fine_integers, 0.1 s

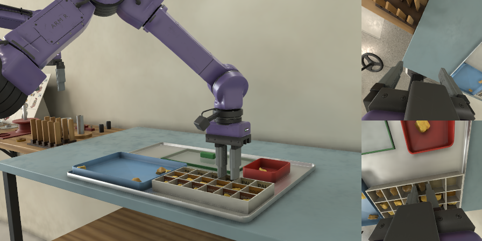R 364 -629 46, 0 0 -100, -30 -95 0, 24. L 586 38 230, 0 0 -100, 0 -100 0, 94. Base. Camera -494 -815 327, 93 33 -17, 33 -94 -3
36405,-62876,4616,31036,-4820,-52,2374,58581,3810,22974,-31415,0,3,9400,0,0,0

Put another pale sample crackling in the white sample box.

36367,-62675,4790,31026,-4826,-43,3074,58564,3803,22987,-31418,0,0,9400,-1,1,1
